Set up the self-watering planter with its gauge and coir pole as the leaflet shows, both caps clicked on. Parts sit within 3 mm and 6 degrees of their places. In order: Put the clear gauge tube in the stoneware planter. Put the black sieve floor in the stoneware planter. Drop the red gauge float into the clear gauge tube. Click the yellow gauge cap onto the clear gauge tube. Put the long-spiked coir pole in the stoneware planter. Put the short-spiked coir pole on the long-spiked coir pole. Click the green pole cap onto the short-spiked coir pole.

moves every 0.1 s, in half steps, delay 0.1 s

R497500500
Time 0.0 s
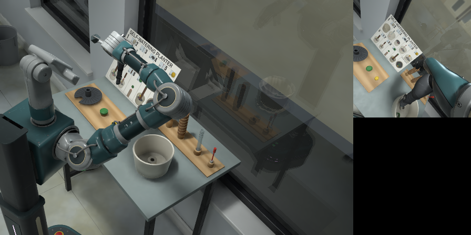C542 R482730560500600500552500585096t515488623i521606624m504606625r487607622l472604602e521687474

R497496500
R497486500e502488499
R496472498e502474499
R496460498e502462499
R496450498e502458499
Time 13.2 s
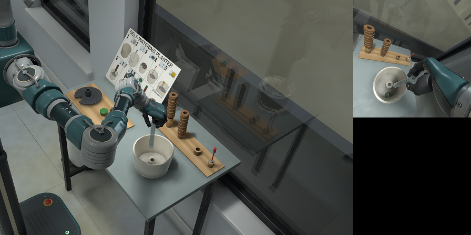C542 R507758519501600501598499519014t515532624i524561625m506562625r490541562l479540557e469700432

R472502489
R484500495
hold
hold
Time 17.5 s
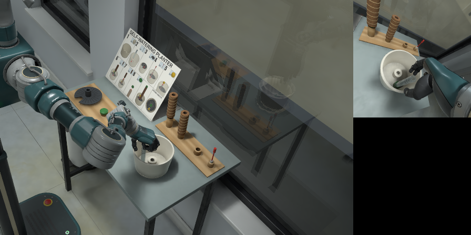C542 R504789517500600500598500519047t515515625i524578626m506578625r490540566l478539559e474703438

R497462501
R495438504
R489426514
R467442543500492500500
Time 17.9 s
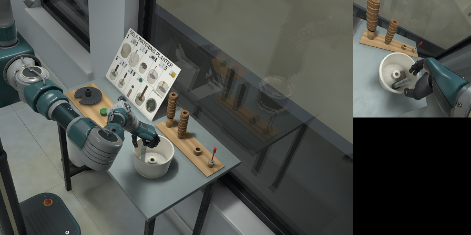C542 R504780517500600500598500519047t515515625i524578626m506578625r490540566l478539559e471702435

R448468573498484499500
R435492589498472499500
R434504591500464500500
R435512589500460500500e549500575
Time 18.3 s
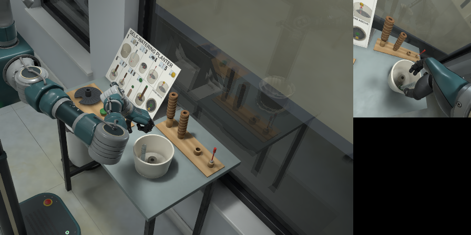C542 R494774532501600500595500532047t515515625i524578626m506578625r490540566l478539559e481702446

R435516586500460500500e548498581
R435518586500460500500
R436520585502460501500
R438522586502458501500
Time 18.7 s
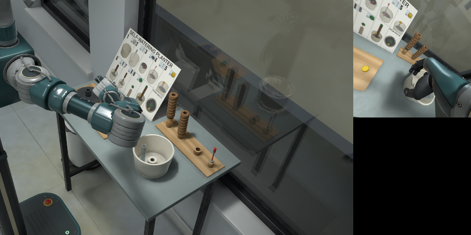C542 R481778550501600499582500558047t515515625i524578626m506578625r490540566l478539559e491703465

R438522586502458501500e525510590
R436522585500458500500
R438522586500460500500
R438524586502460501500
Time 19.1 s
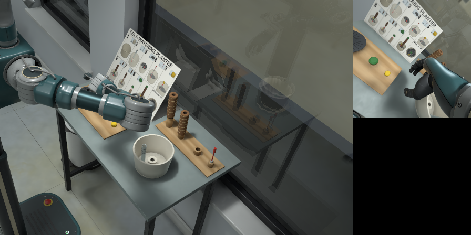C542 R469782568501600499561500579047t515515625i524578626m506578625r490540566l478539559e495706484

R438526586502460501500e504514590
R437526583502460501500e498510592
R439526584501460498500e494504594
R439526584501458498500
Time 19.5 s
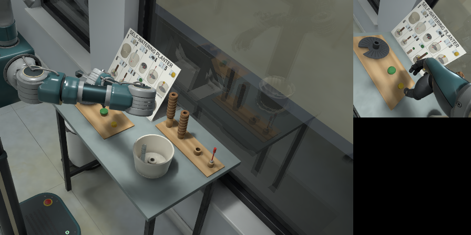C542 R457788586500600500536501593047t515515625i524578626m506578625r490540566l478539559e495708504

R439524584502458501500
R437526583502460501500
R439528584502460501500e471502593
R438530586502460501500e463496598
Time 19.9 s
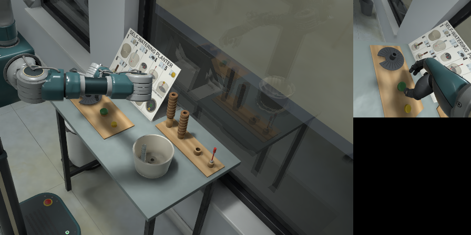C542 R445794603500600500508500600047t515515625i524578626m506578625r490540566l478539559e491710524

R439530587502462501500e455502595
R438530586501470498500e452526581
R442532579501480498500
R455530559
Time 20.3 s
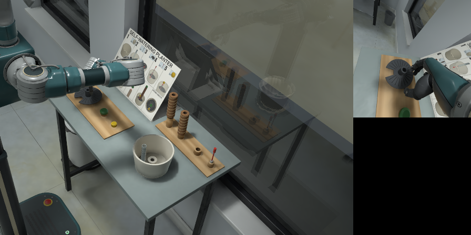C542 R433800621500600499483501599047t515515625i524578626m506578625r490540566l478539559e481713542

R471524538502498501500
R485514519
R493508507
hold
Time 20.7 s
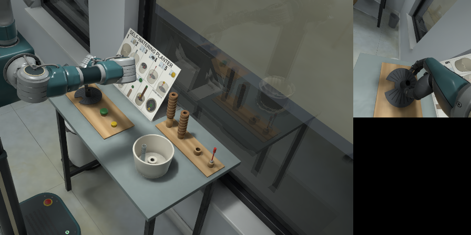C542 R428804628500600500481500598047t515515625i524578626m506578625r490540566l478539559e476716547

hold
hold
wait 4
R500500500
hold
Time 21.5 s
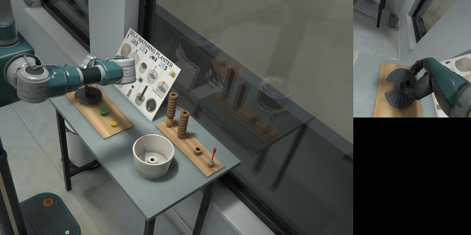C542 R428805628500600500481500598047t515515625i524578626m506578625r490540566l478539559e477717547

hold
hold
R504510498t500506500i500495500m500495500
R510520495e502524489
R510532495i500494500e501540484
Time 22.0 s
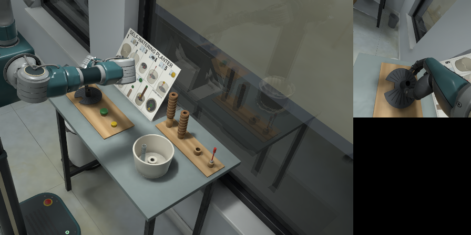C542 R429806628500600500481500598043t515518625i524576626m506576625r490540566l478539559e477718546

R504538498t500505500i500494500m500495500e495542490
R498538499t500504500i500494500
R496530500t500504500i500494500m500496500
R497518501t500505500i500494500m500496500
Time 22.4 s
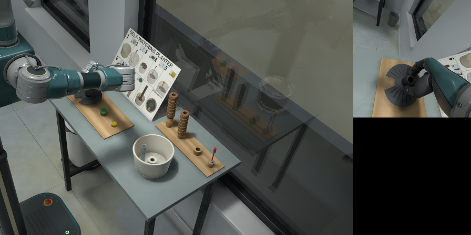C542 R430813628500600500481500598030t515524625i524568626m506570625r490540566l478539559e476725544

Rt500505500i500494500m500496500
Rt500505500i500494500m500496500
Rt500500499i499499499m500496500
Rt500504499i499496499m500499500
Rt501512497i499493498m500497499r500501498l501500499
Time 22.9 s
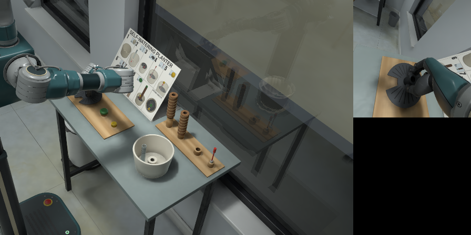C542 R430815628500600500481500598024t515525625i524564626m506565625r490540566l478539559e475726544

R498498499t501516496i499492498m500496498r500500497l501500497
R498482499
R498464499m500495498r500500497
R496440500r500500497l501500498
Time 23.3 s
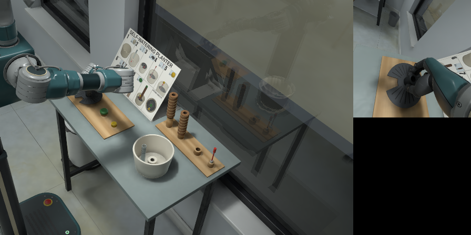C542 R430812628500600500481500598022t515528624i524564626m506566625r490540563l479540557e476724544

R500426496t502513497i499492498l501500498
R515428476t502514497i498491498m500494498r500500497l500500498e529442481
R536442454t502516496i498490497m500493497l500500498e540442459
R553454432t502517495r500501497l500500498
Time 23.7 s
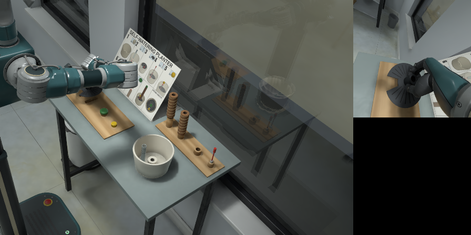C542 R432799625500600500481500598022t515528624i524564626m506565625r490540560l479540554e482714539

R566462416t503518495i498489497m500492497l500501498
R572468411r500501498l500501498
R572472411r500501498e540448405
R572474411
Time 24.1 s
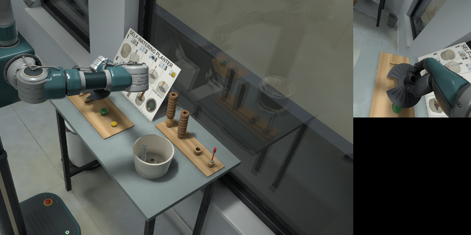C542 R446792608500600500481500598021t515528624i524563626m506565625r490541557l478541552e492705520

R572474411
R572476411i498489496m500493497r499502499l500501499
R572476411
R574478412e502466394
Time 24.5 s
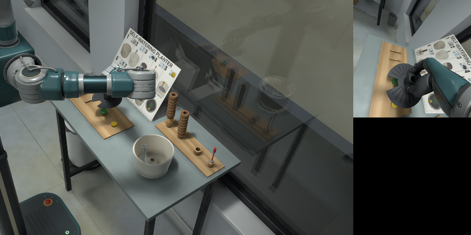C542 R461786590500600500481500598021t515527624i524563626m506565625r490542556l478541551e496695499

R574478412e495490378
R574480412501498498500e486514370
R574478412e476524371
R572480411e468526380
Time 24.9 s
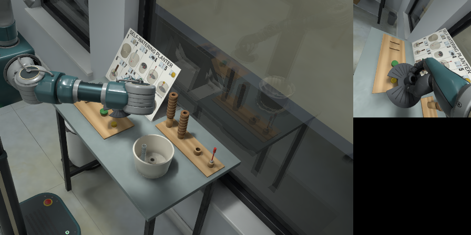C542 R477782571500600501481499598021t515527625i524563626m506565625r490543556l478542551e493696473

R573480409e462518390
R573480409498500499500
R574480412
R574482412
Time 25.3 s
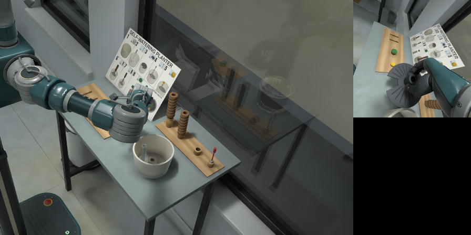C542 R492778552500600501481499598021t515527625i524563626m506565625r490543556l478542551e485699452

R574484412498498499500
R572486411
R568488417
R552496438
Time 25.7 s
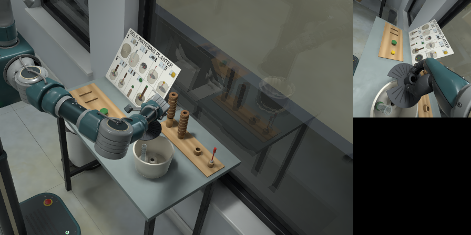C542 R507775533500600501480499598021t515527625i524563626m506565625r490543556l478542551e478701442

R532502461
R515504481
R505500492
hold
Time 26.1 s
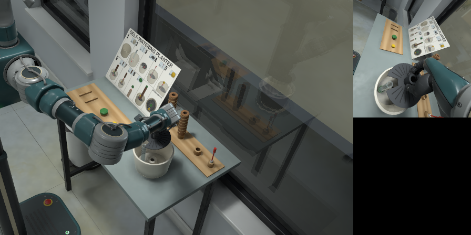C542 R514775526500600500480500598021t515527625i524563626m506565625r490543556l478542551e476701440

R497498498
hold
hold
hold
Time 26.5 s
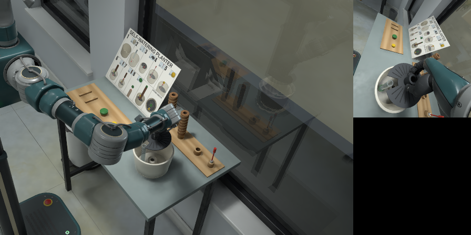C542 R514775525500600500480500598021t515527625i524563626m506565625r490543556l478542551e476701440

hold
hold
R497498501
hold
hold
R496498502
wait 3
R500512500498506503500
R503528499497510508500
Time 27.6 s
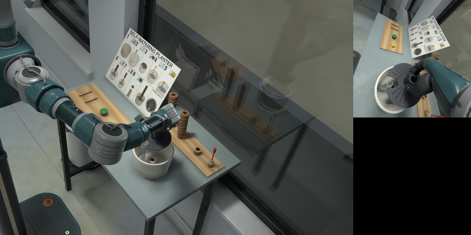C542 R514776526499600500481500598021t515527625i524563626m506565625r490543556l478542551e477701441

R503552499497508508500e518502521
R499568502e520506525
R497578501e517512525
R496580500e517518525
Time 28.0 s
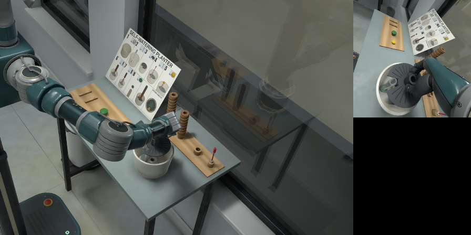C542 R515789526495600499485501599021t515527625i524563626m506565625r490543556l478542551e480703445

R496580500
R496578500
R497562501
R497544501
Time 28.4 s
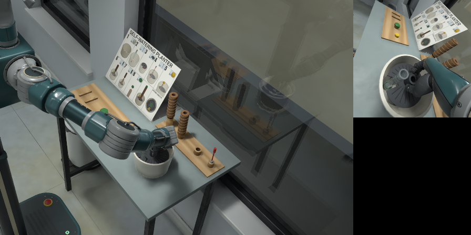C542 R514805526495600499484501599021t515527625i524563626m506565625r490543556l478542551e484708451

R497528501
R496520500
R497508501
hold
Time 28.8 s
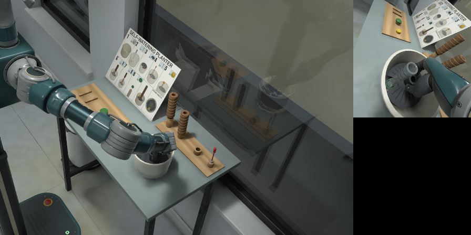C542 R514809526496600499484500599021t515527625i524563626m506565624r490543556l478542551e485710453

hold
Rt502514497i499493498m500495499
Rt501505499i500497499m500498499
Rt500499500i500501500m500501500
Rt500499500m500501500
Rt500498500i499502500m500502500
Rt500498500i500502500m500503500
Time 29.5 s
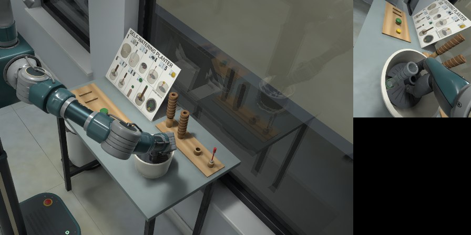C542 R515810526496600499484500599026t515525625i524565626m506566625r490543556l478542551e485710453

Rt500495500i500507500m500506500r500499501l500499501
Rt500497500r500499502
Rm500502501r500498506l501498505
Rt500501500r500499504l501499504
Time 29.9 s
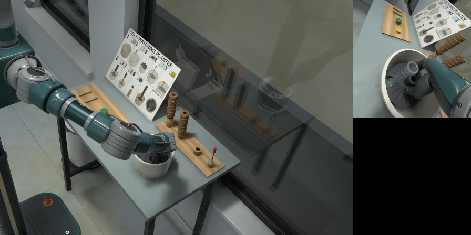C542 R514810526496600499484501599035t515521625i524571626m506572625r490541558l478540552e485710453

Rr501498504l501498504
Rr500498503l501498503
Rr500499503l501499503
hold
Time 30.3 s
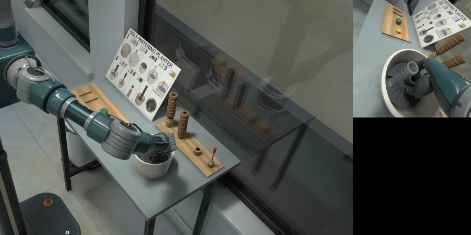C542 R514810526496600499484501599034t515522625i524572626m506571626r490539563l479538557e485710453

R497494501r500500502
R497480501r500500502l500501501
R497460501
R497430501r500501501
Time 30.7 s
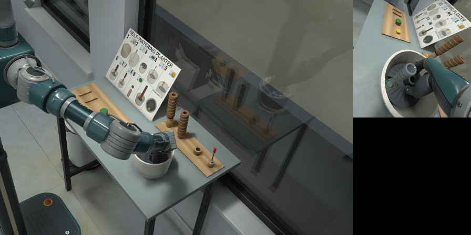C542 R515806526496600499484501599034t515522625i524572626m506571626r490539565l479539559e484708451

R500410500498502499500l500500501e483464468
R513408501498508499500e486468474
R531424503500518500500e491478485
R549450505500528500500e499488497
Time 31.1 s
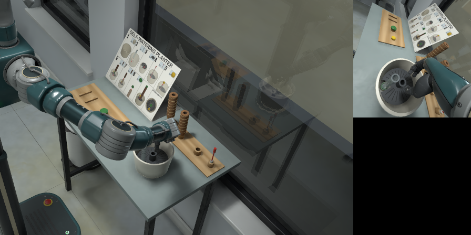C542 R518789526496600499491501600034t515522625i524572626m506571626r490540566l479539560e481702446

R558468506500536500500
R561480506498540499500
R563484505499540497500
R563490505499540497500
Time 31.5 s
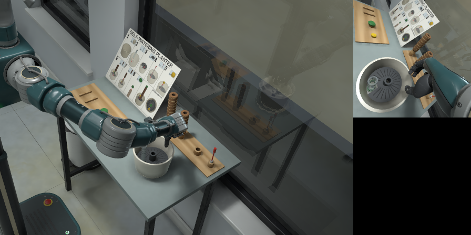C542 R533784527497600500521501598034t515522625i524572626m506571626r490540566l479539560e482701447

R562494507499540497500
R562496507499540497500
R563498505499540497500
R563498505499542497500
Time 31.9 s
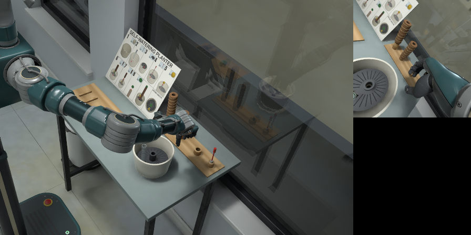C542 R545784528497600500544501590034t515522625i524572626m506571626r490540566l479539560e485700452

R562498507499542497500
R562500507499540497500
R562502507499540497500e520506539
R563502505499540497500
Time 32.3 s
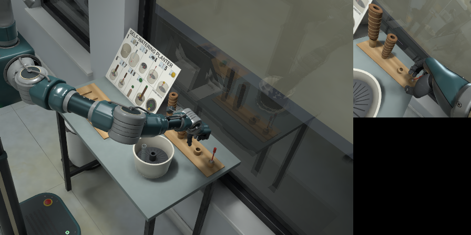C542 R559784529499600500568501573034t515522625i524572626m506571626r490540566l479539560e489699460

R563504505499540497500
R567504507499538497500
R567508507499536497500
R554514504498524499500e513534554
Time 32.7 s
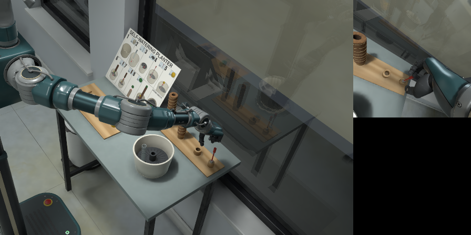C542 R573785530500600500585500552034t515522625i524572626m506571626r490540566l479539560e493700471

R537516502
R519514500
R509504501501500498500
hold
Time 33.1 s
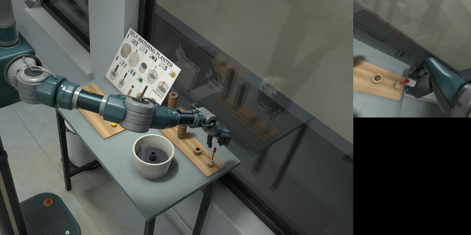C542 R579788530500600500588500548034t515522625i524572626m506571626r490540566l479539560e494706477

hold
hold
R494498501
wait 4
R493496500
hold
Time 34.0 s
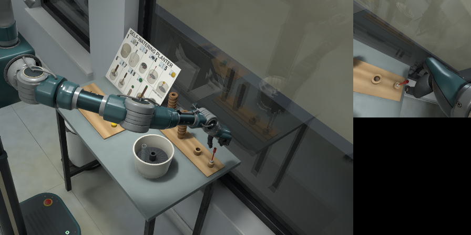C542 R579788530500600500588500548034t515522625i524572626m506571626r490540566l479539560e494706477

hold
hold
R496512500t500504500i500495500m500497500
R498526499t500506500i500493500m500495500
R498536499t500506500i500493500m500495500
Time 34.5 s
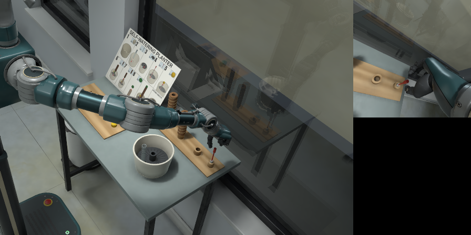C542 R579790530500600500588500548030t515524625i524570626m506569626r490540566l479539560e494708478

R496532500t500506500i499493500m500494500
R494520498t500505500i500493500m500494500
Rt500505500i500493500m500494500
Rt500505500i500493500m500494500
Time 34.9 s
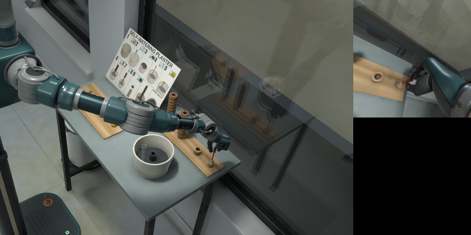C542 R579795530500600500588500548015t516531625i524561626m506562626r490540566l479539560e494711479

Rt499505500i500493500m500494500
Rt499506499i500493499m500494499
Rm500494499
Rt501504499i499497499m500498499l500500499
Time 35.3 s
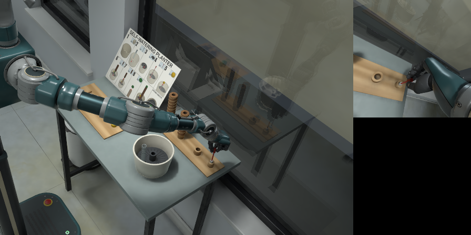C542 R579795530500600500588500548004t515535625i524553626m506556626r490540566l479539560e494711479

Rr500500498l500500498
hold
Rr500500497l501501498
hold
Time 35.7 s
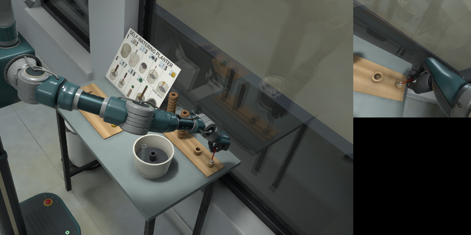C542 R579795530500600500588500548004t515535625i524553626m506556626r490540563l479539557e494711479

hold
R494482501
R494462501
R494440501
R489430498e499458480
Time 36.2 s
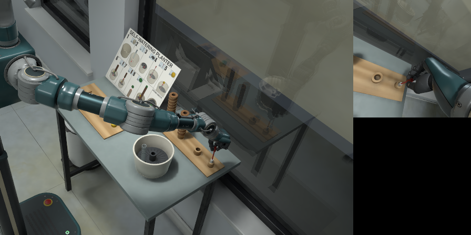C542 R579791530500600500587500548004t515535625i524553626m506556626r490540563l479540557e494707477

R467426496500502500500e494446461
R439430492500504500500e483448437
R412438486500506500500e471466412
R399442483500510500500e465478411
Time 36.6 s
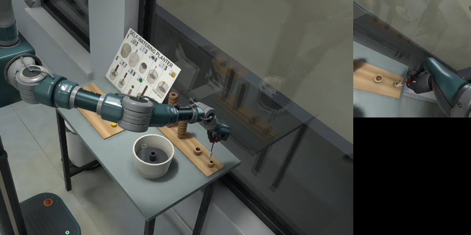C542 R572777529501600500588499547004t515535625i524553626m506556626r490540563l479540557e490697464

R395446482499512502500e460490415
R392452483499512502500e459498424
R389456483499512502500
R389458483499512502500
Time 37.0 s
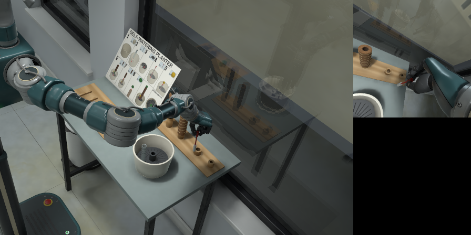C542 R551767525501600500592499539004t515535625i524553626m506556626r490540563l479540557e481696447

R390460482499512502500
R392460480499512502500
R390460482499512502500
R390462482499512502500
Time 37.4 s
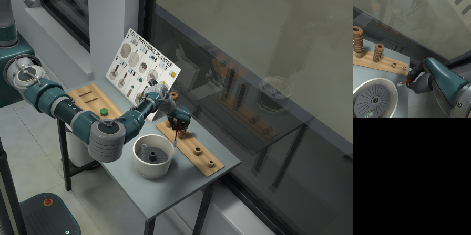C542 R529758521501600501595499531004t515535625i524553626m506556626r490540563l479540557e473699436

R390466482499510502500
R398474482499508502500
R423486486
R449496491498502503500
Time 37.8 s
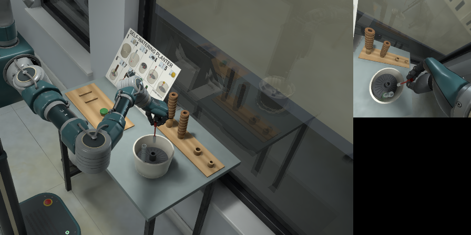C542 R509752518502600501597498524004t515535625i524553626m506556626r490540563l479540557e466701429

R472502496
R486502500
hold
R496500500
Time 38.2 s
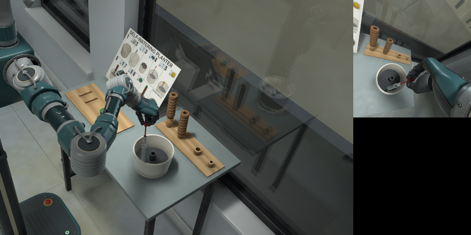C542 R504752517500600500597500524004t515535625i524553626m506556626r490540563l479540557e465702429

Rt499504499i500499500r500501499
hold
hold
hold
